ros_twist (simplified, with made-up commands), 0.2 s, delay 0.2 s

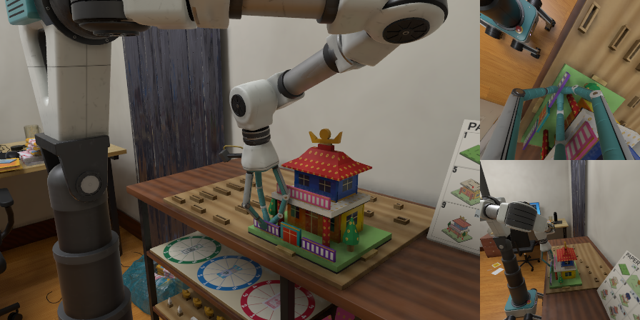R 374 -137 53, 15 1 -99, 99 0 15, 2, tips 0 -11 200, 5 3 199, -4 3 199. Base. Camera -213 -733 432, 63 74 -26, 75 -65 -4

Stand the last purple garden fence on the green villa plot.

twist: {linear: {x: 0.000, y: 0.000, z: 0.000}, angular: {x: 0.00, y: 0.00, z: 0.00}}
gripper: {position: 0.007}
thumb: {thumb_x: 0.000, thumb_y: -0.010, thumb_z: 0.000}
index: {index_x: 0.009, index_y: 0.009, index_z: 0.001}
middle: {middle_x: -0.008, middle_y: 0.008, middle_z: 0.002}
cmd_vel: {linear: {x: 0.000, y: 0.000}, angular: {z: 0.00}}
